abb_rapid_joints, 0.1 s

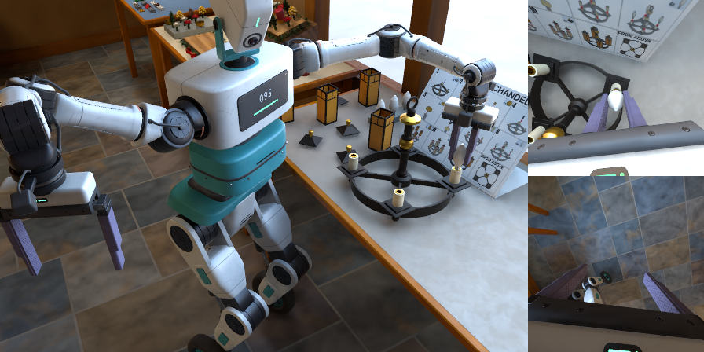R joints 30 127 -23 80 -60 106 -152, 234 -619 1145, 0 0 -100, -77 -64 0, 128. L joints 99 49 -99 71 -84 90 111, 553 366 923, 0 0 -100, 100 -2 0, 33. Torso joints 324. Base. Camera 836 -841 1701, -52 62 -59, 79 62 -5
T_ROB_R: MoveAbsJ [30.2,126.8,-23.4,80.5,-60.1,105.6,-152.4], vmax, fine, tool0;
T_ROB_R: g_MoveTo 128.0;
T_ROB_L: MoveAbsJ [99.1,48.6,-99.1,71.3,-83.7,89.8,111.1], vmax, fine, tool0;
T_ROB_L: g_MoveTo 32.7;
Set_torso [324.4];
Set_base [0.0,0.0,0.0];

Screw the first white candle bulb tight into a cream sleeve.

T_ROB_L: MoveAbsJ [98.7,48.6,-98.5,71.3,-84.0,90.0,99.6], vmax, fine, tool0;
T_ROB_L: g_MoveTo 0.0;
Set_base [-0.1,0.0,0.0];
